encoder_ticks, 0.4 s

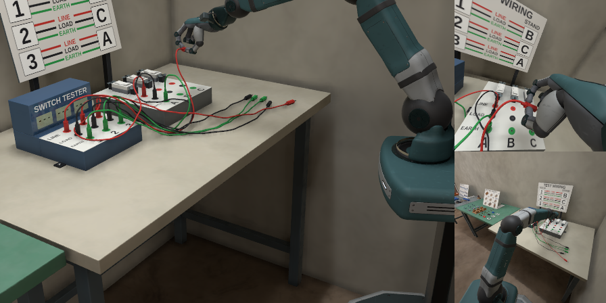R joints 30 29 81 15 25, 702 -331 195, 42 6 -91, 62 -74 24, 0, tips 16 35 107, 24 56 108, 7 44 66. Torso joints 477. Base. Camera 374 1338 667, 11 -90 -43, -99 -12 -1
2384,2383,2964,2224,2336,0,16,35,107,24,56,108,7,44,66,477,0,0,2048

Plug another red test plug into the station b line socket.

2360,2439,2905,2144,2523,0,20,50,97,22,43,99,7,45,64,477,0,0,2048
